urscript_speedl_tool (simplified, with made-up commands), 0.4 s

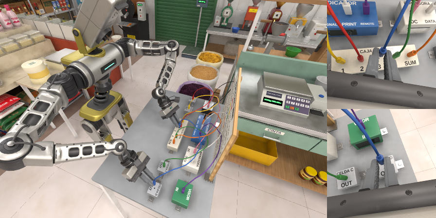R -40 654 252, 63 71 -33, -47 0 -88, 12. L 92 650 561, 54 71 -45, -64 0 -77, 11. Base. Camera 747, 1 69 73, 100 -1 0

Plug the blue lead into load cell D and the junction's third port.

right: speedl(in_tool([-0.024, -0.001, 0.026, 0.00, 0.00, 0.00]), a=5)
right: rq_move(255)
left: speedl(in_tool([-0.024, 0.000, 0.024, 0.00, 0.00, 0.00]), a=5)
left: rq_move(255)
set_base([0.000, 0.000, 0.000])
